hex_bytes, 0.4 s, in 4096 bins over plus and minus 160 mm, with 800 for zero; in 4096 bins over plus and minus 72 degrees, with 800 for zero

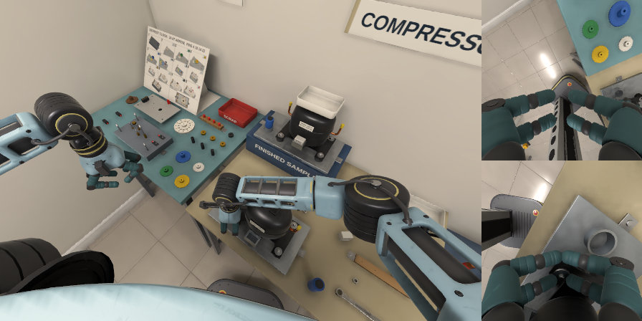R -30 661 234, 1 100 1, 6 -1 100, 0, tips 19 -7 108, 19 7 108, -19 13 109, -19 -14 109. L -316 455 271, 0 100 0, 90 0 44, 14, tips 19 15 109, 19 -15 109, -19 -15 109, -19 15 109. Base. Camera 1492, 0 80 59, 100 0 0

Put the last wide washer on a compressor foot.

800800849800800800FFF8008008008008008008007F4802800800800800800800800800800DFF800800800800800800800800800800800800800800800
